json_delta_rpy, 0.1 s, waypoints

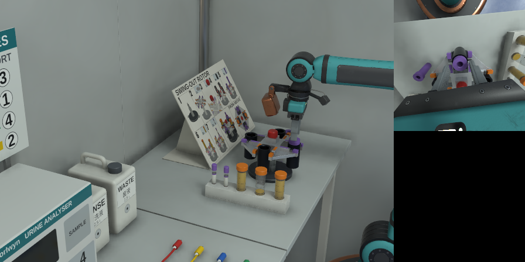R 374 71 1000, 1 0 -100, -26 97 0, 46. Camera -252 1646 1730, 49 -77 -40, -84 -54 1

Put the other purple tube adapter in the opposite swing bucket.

{"arm": {"position": {"x": 4.6, "y": -12.0, "z": 15.8}, "rotation": {"roll": -0.1, "pitch": 0.5, "yaw": 0.0}}}
